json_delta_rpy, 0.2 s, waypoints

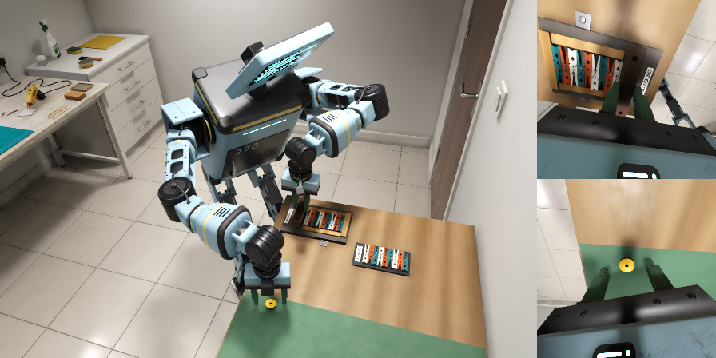R 669 -278 33, 0 0 -100, 52 86 0, 62. L 443 -31 66, -1 0 -100, -74 -67 1, 25. Base. Camera 1226 -538 913, -70 36 -62, 50 87 -6

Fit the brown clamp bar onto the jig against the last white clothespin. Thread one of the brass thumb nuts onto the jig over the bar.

{"right": {"position": {"x": 0.1, "y": 0.0, "z": -2.0}, "grip": 0.40}, "left": {"position": {"x": -0.3, "y": 1.0, "z": -2.0}, "grip": 0.13}}
